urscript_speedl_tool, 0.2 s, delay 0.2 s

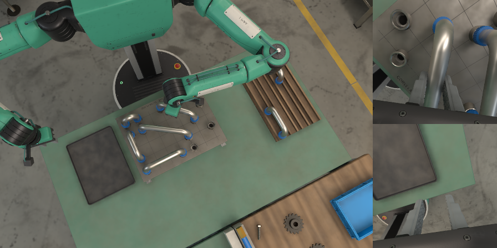R -543 1044 183, -1 100 1, -95 0 -30, 35. L -48 1072 325, -1 100 0, -32 0 -95, 24. Base. Camera 2081, -1 97 24, 100 1 0

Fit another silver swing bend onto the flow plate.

speedl(in_tool([-0.002, 0.000, -0.001, 0.00, 0.00, 0.00]), a=5) # right
rq_move(173) # right
speedl(in_tool([0.001, -0.002, 0.016, 0.00, 0.00, 0.00]), a=5) # left
rq_move(254) # left
set_base([0.000, 0.000, 0.00])
